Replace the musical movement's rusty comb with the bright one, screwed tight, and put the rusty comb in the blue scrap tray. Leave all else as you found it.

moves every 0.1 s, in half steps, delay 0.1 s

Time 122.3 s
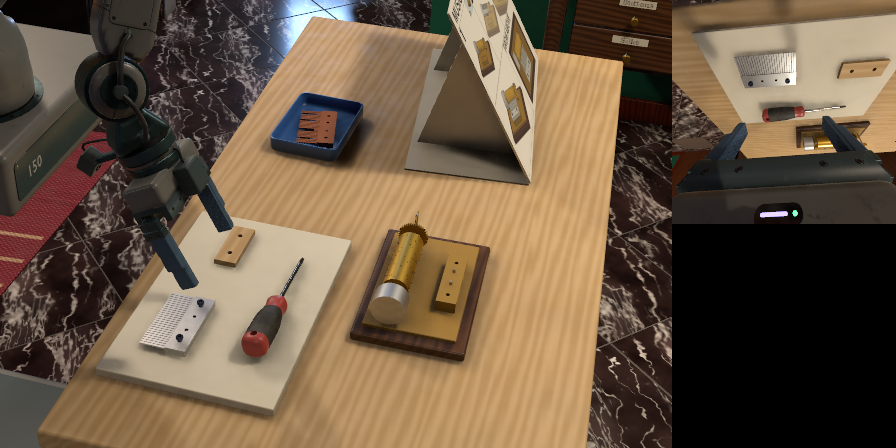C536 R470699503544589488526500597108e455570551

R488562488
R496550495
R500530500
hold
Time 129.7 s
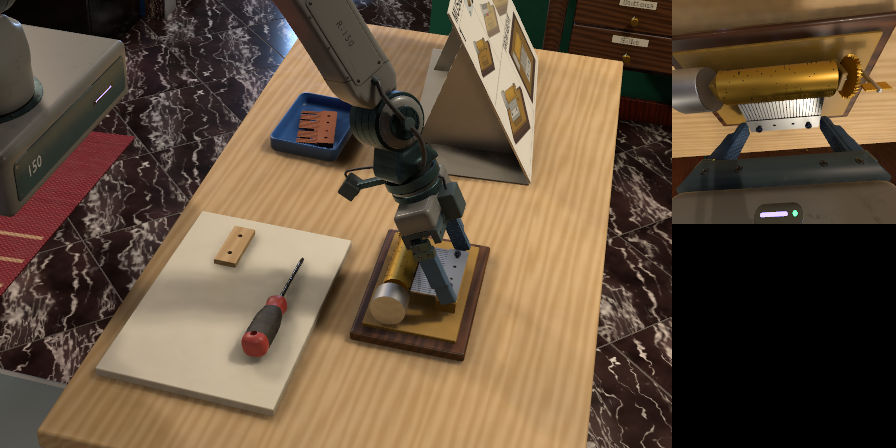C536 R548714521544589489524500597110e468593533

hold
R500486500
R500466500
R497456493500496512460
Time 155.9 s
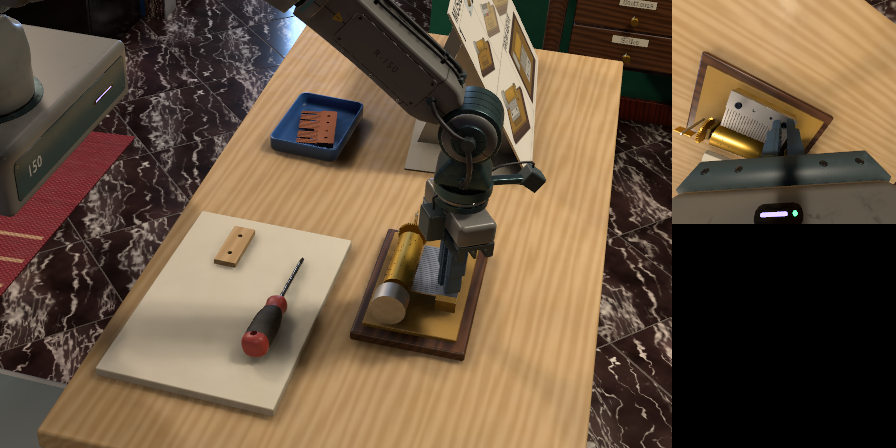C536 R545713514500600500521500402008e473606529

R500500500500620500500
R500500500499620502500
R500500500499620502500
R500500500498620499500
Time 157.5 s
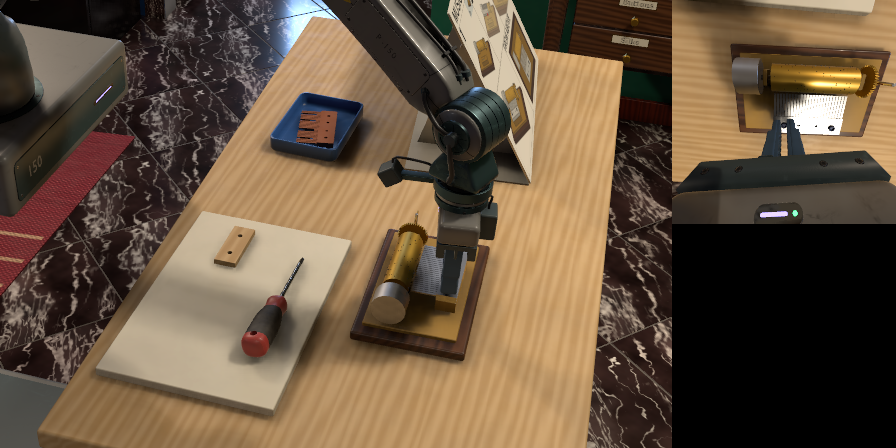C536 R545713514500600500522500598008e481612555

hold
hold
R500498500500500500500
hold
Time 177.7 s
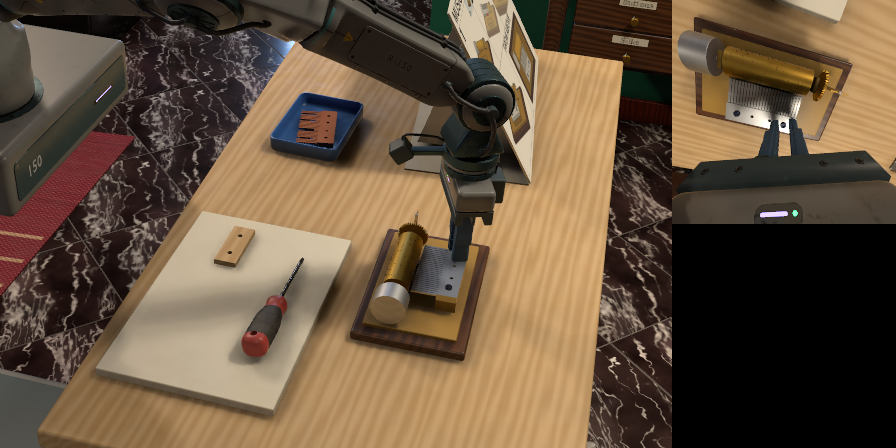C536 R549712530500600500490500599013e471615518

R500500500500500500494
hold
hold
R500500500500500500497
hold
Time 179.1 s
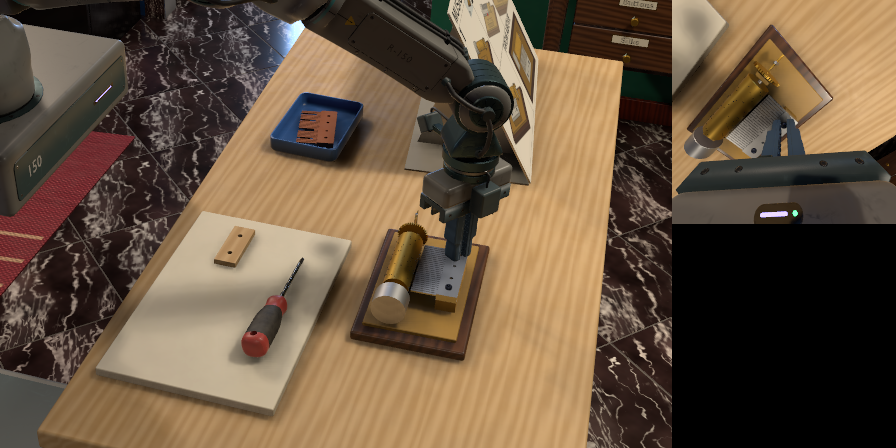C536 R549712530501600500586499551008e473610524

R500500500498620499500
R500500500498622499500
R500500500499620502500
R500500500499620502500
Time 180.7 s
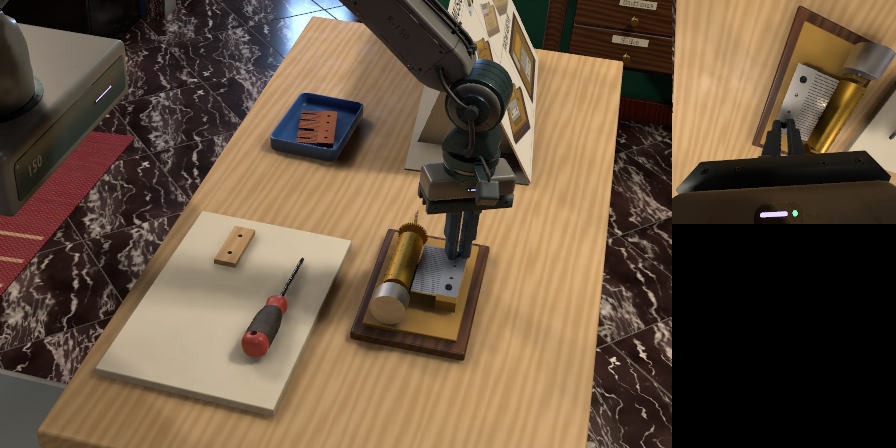C536 R549713530500600500401500490008e479606551

R500500500498620499500
R500500500500620500500
R500498500500622500500
R500498500497620501500
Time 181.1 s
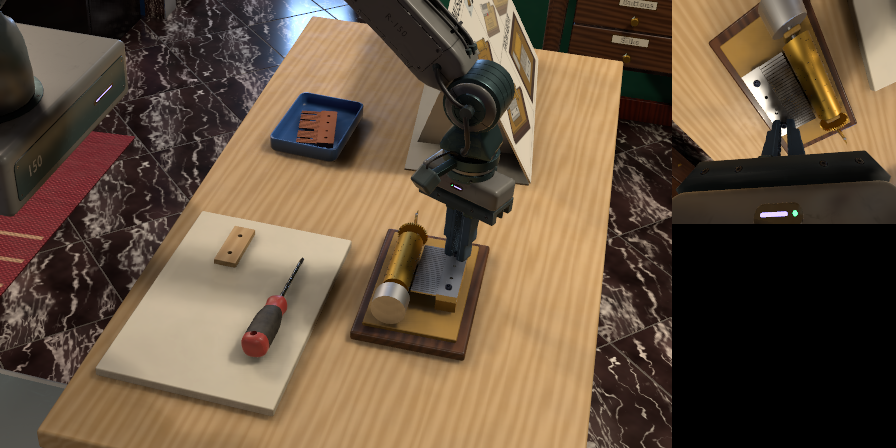C536 R549713530500600500430500571008e480608558

R500498500497620501500
R500498500498620499500
R500498500498594499500
R500498500498546499500
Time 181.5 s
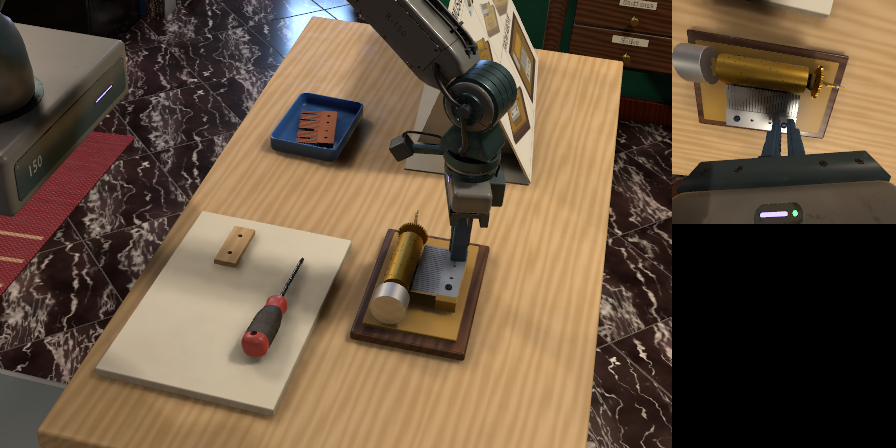C536 R549713530500600500512500599008e481611564

R500498500500512500500
hold
hold
R500498500500450500505
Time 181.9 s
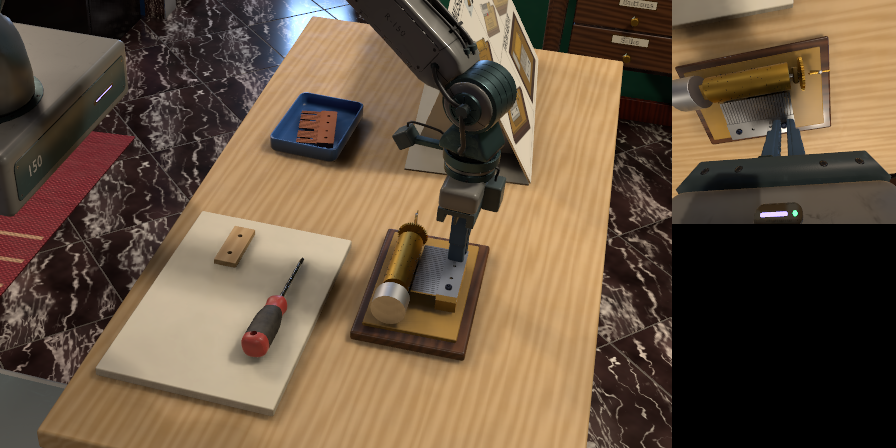C536 R549713530500600500532500595008e481612566

R500498500500400500500
R498500499500380500500
R497502501502380501500
R500500500502380501500
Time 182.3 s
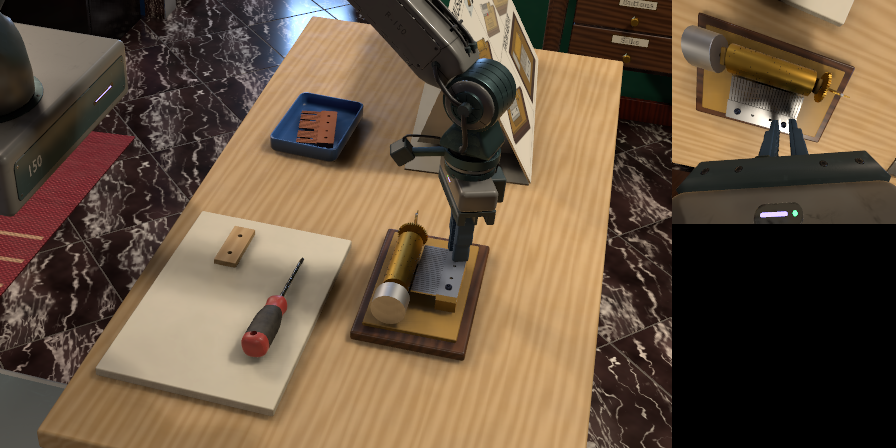C536 R549713531500600500475500597013e481609562

R501498498502380501500
R500500500502380501500
R500500500502380501500
R500500500503380499500
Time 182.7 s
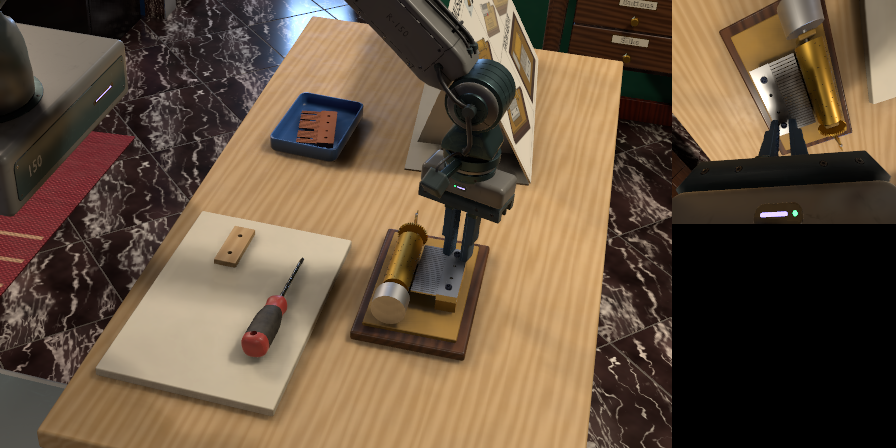C536 R549713531500600500409500541013e480607555

R500500500503380499500
R498500499500380500500
R500500500500380500500
R500500500502380501500
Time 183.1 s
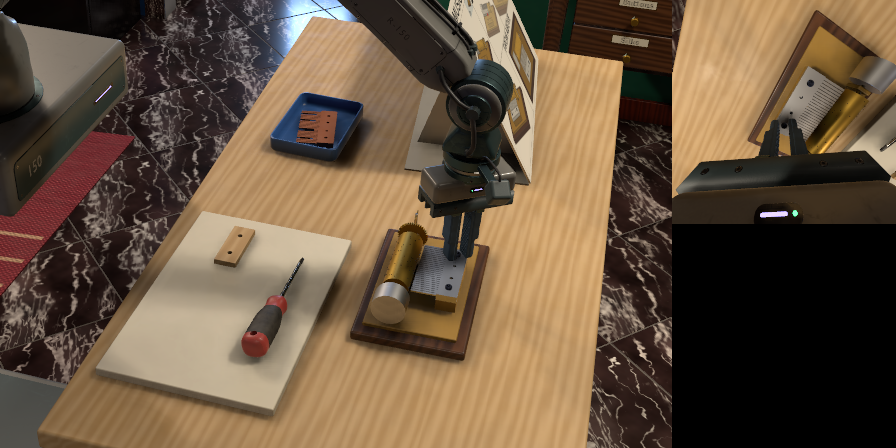C536 R549713530500600500411500455013e478606549

R498500499502380501500
R498500499502380501500
R499500502502380501500
R500500500502380501500
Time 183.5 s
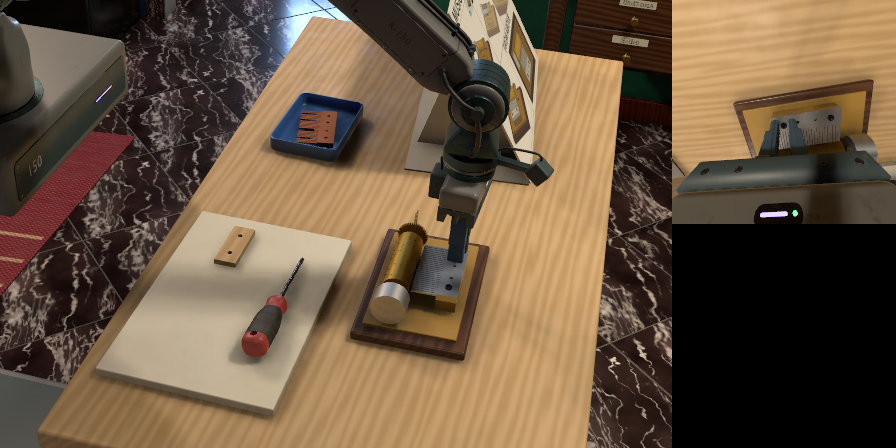C536 R549712530500600500480500402013e477606541

R500500500501380498500
R500500500501380498500
R500500500500380500500
R500500500502380501500
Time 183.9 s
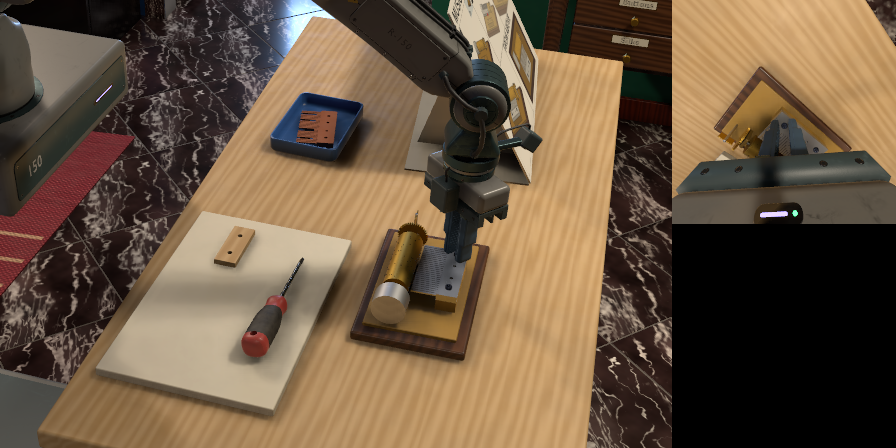C536 R549712530500600500563500423013e475606535

R500500500502380501500
R498500499502380501500
R500500500501378498500
R500498500501380498500
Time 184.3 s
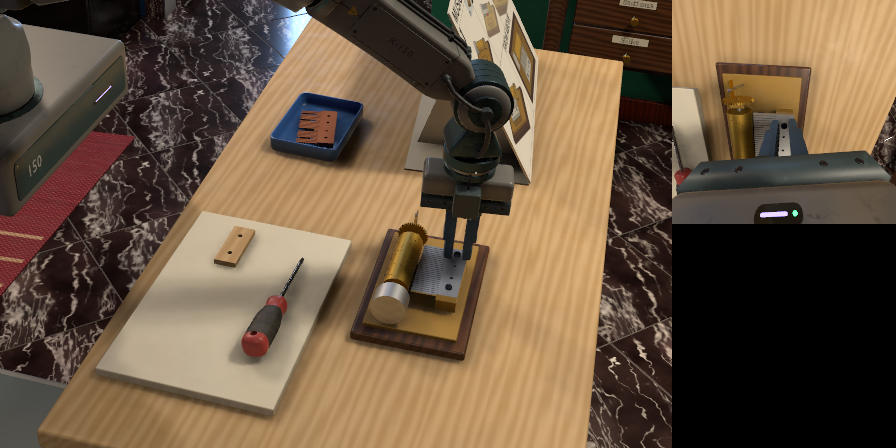C536 R549713530500600500600500501013e474609528

R500500500500380500500
R500500500502380501500
R500500500502380501500
R500500500501380498500
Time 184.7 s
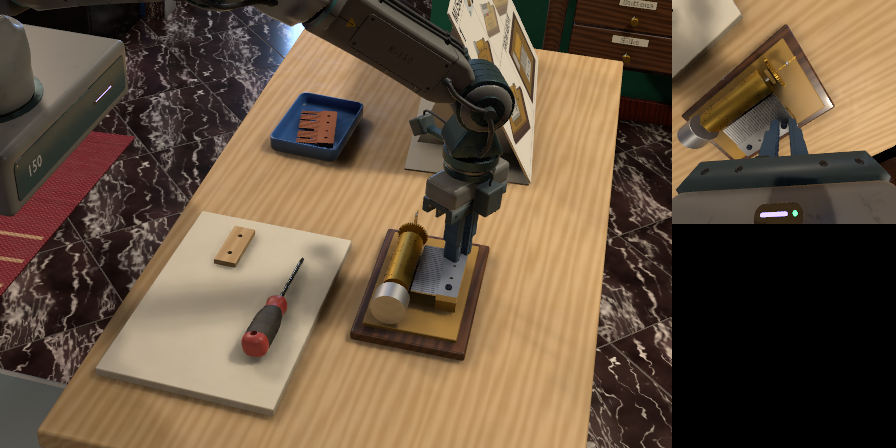C536 R549712530500600500562500579013e472612522

R500500500501388498500
R500500500500428500500
R500500500
hold
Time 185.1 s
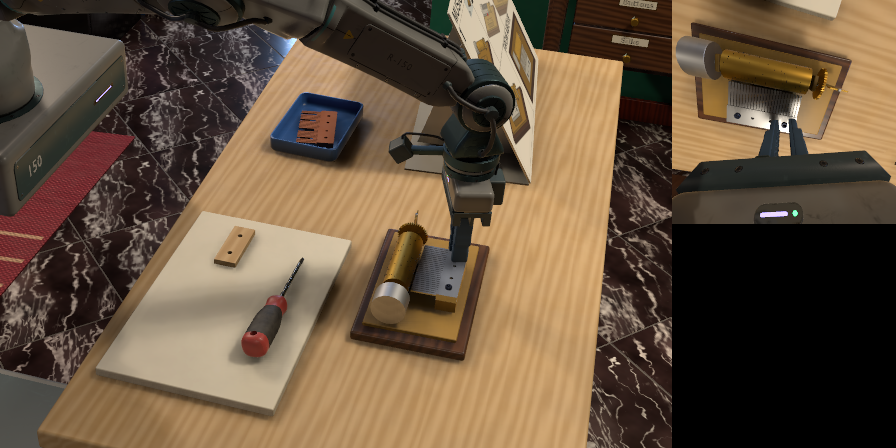C536 R549712530500600500492500600013e471615518

hold
R500500500500500500494
hold
hold
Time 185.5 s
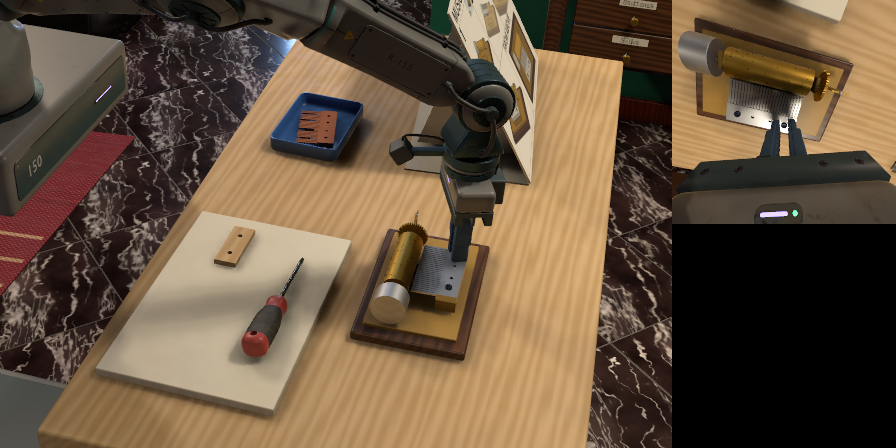C536 R549712530500600500490500600008e471615518

hold
R500500500500508500497
R500500500500550500500e501498503
R500500500500594500500
R500500500500616500500
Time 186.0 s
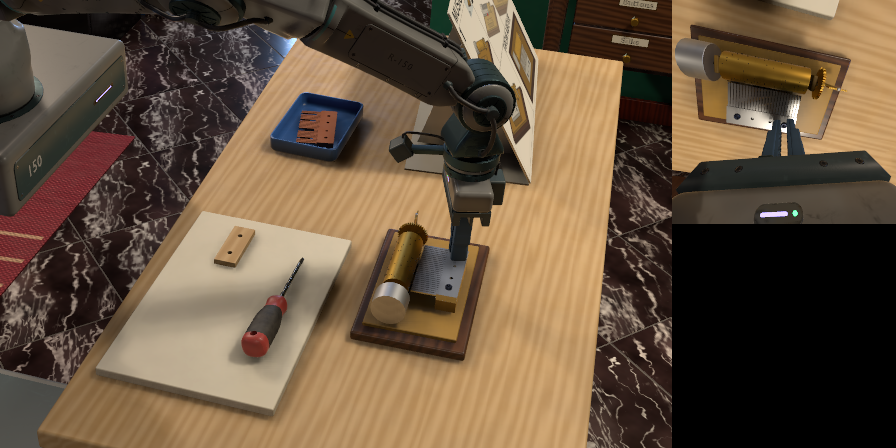C536 R549712530500600500505500600007e471615519

R500500500500620500500
R500500500498622499500
R500500500497622501500
R500500500499620502500
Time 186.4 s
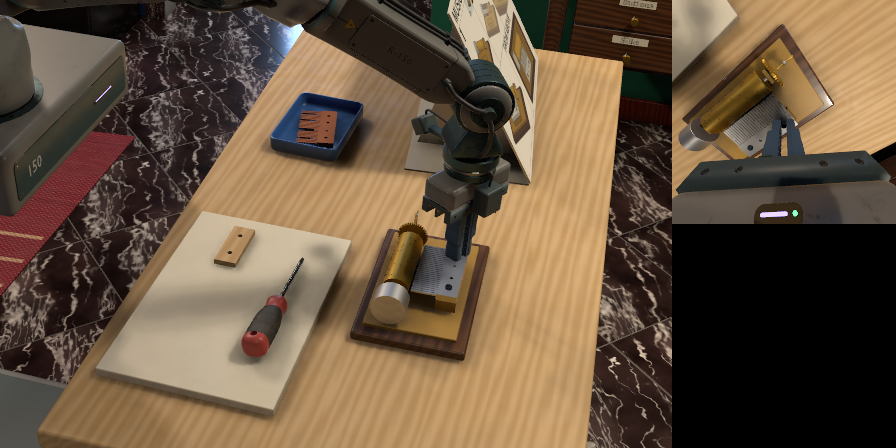C536 R549712530500600500580500560007e472611524

R499500502500620500500
R500500500498620499500
R500500500497620501500
R500500500499620502500
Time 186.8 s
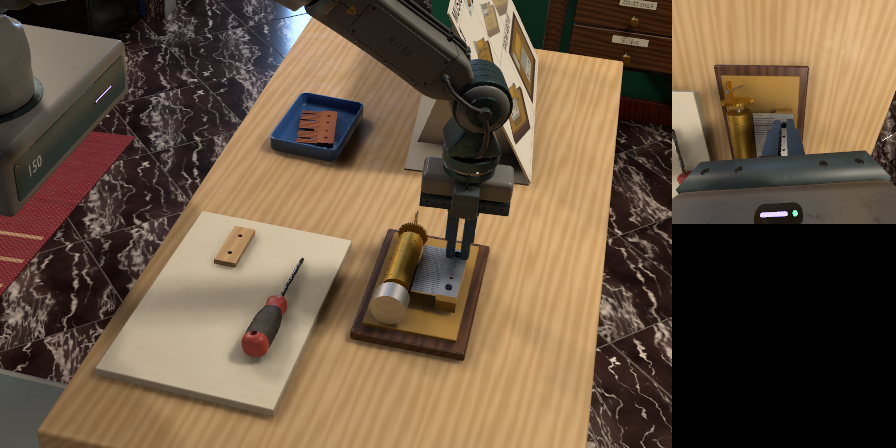C536 R549712530500600500597500475007e474608530

R500500500500620500500
R500500500498620499500
R500500500497620501500
R500500500499620502500
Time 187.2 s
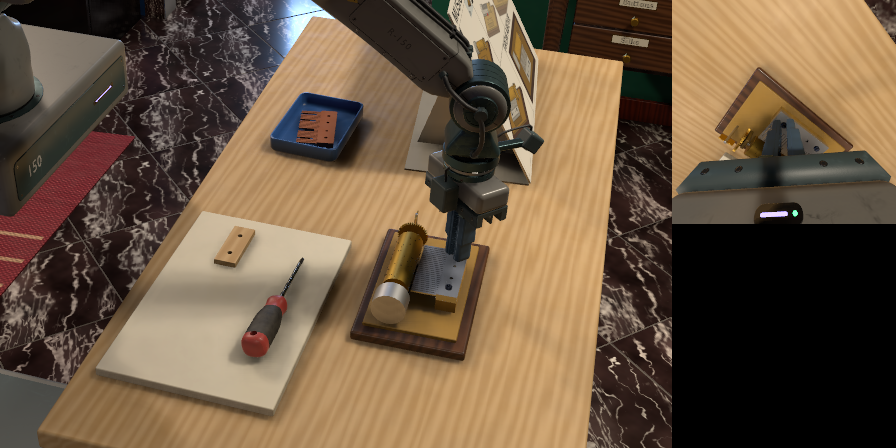C536 R549712530500600500542500409007e476606537

R500500500500620500500
R500500500498620499500
R500500500498620499500
R500500500497620501500
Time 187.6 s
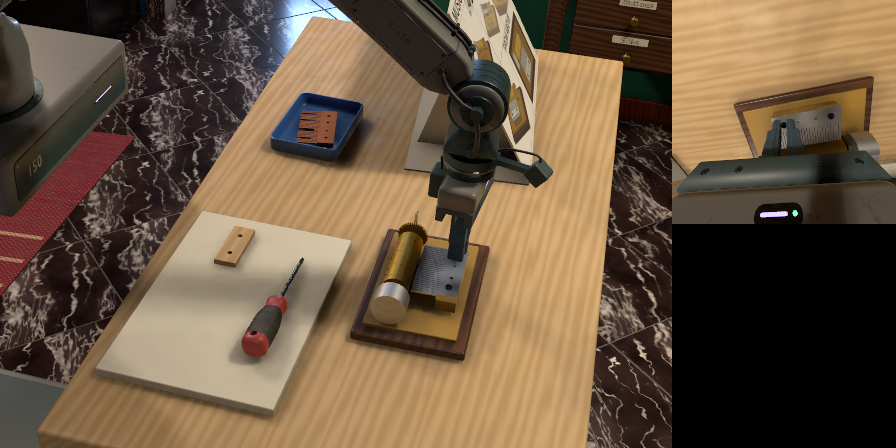C536 R549712530500600500455500411007e477605544

R500500500499620502500
R500500500498620499500
R500500500498620499500
R500500500498620499500
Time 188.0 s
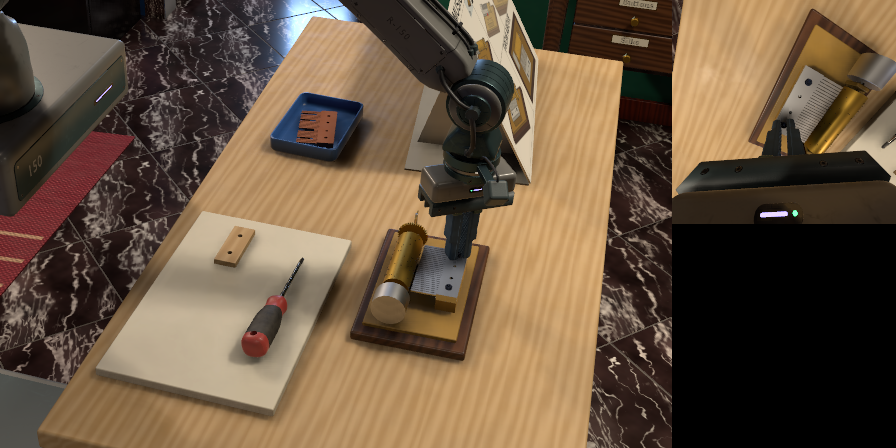C536 R549713530500600500402500479007e479606551

R500500500498620499500e505506526
R500500500498620499500
R500500500500620500500
R500500500500620500500
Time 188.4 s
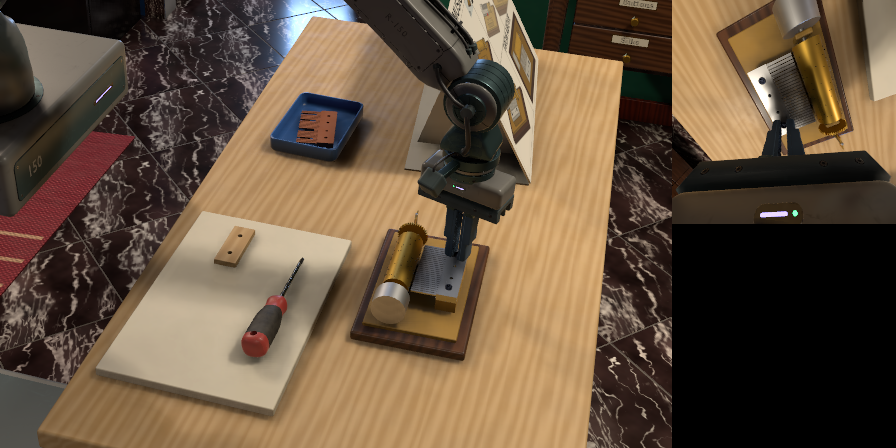C536 R549713530500600500422500563007e480607557

R500500500498620499500
R500500500497620501500
R500500500497612501500
R500500500498572499500
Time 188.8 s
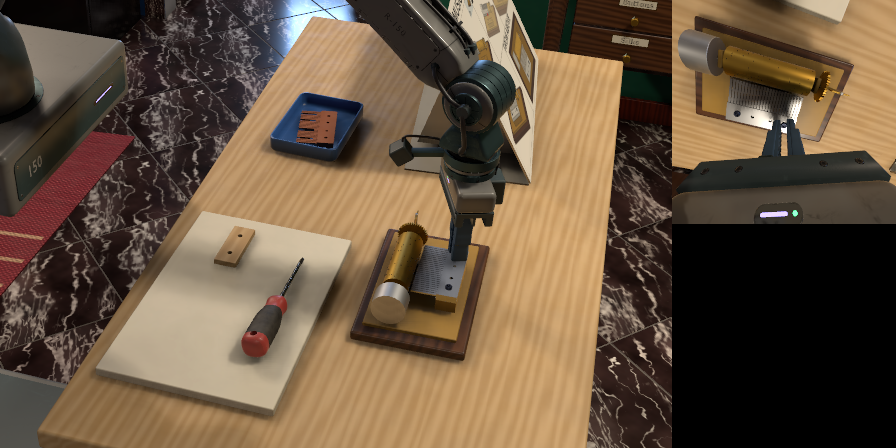C536 R549713530500600500500500600007e481610563

hold
R499500502500504500500
hold
R499500502500492500506
